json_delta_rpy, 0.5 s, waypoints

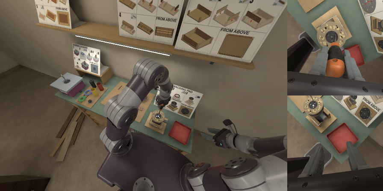R 324 -247 376, 33 47 -82, 81 -58 -1, 50. L 426 67 325, 1 0 -100, 73 -68 1, 33. Base. Camera 9 30 974, 55 25 -80, 42 -91 0

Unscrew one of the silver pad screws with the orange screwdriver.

{"right": {"position": {"x": 0.3, "y": -0.1, "z": -0.1}}, "left": {"position": {"x": 0.9, "y": 0.7, "z": -0.7}, "rotation": {"roll": -0.5, "pitch": 0.3, "yaw": 63.1}, "grip": 0.00}, "base": {"forward": 0.0, "left": -0.2, "turn_left": 0.0}}
